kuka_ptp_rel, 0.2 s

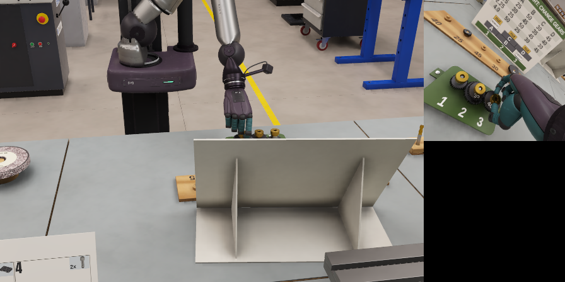R joints -86 43 -44 119 -17 3 71, 403 293 45, 0 1 -100, 100 5 0, 10, tips 13 30 107, 19 64 108, 6 45 63, -10 43 56, -22 42 51. Torso joints 715. Base. Camera 1657 86 699, -88 8 -47, 9 100 0

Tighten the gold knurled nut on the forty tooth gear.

PTP_REL {A1 -0.01, A2 -0.06, A3 0.01, A4 0.04, A5 -0.32, A6 -0.42, A7 -0.23}
GRIP(0.0)
SET_thumb({thumb_x 1.3, thumb_y 0.0, thumb_z 0.0})
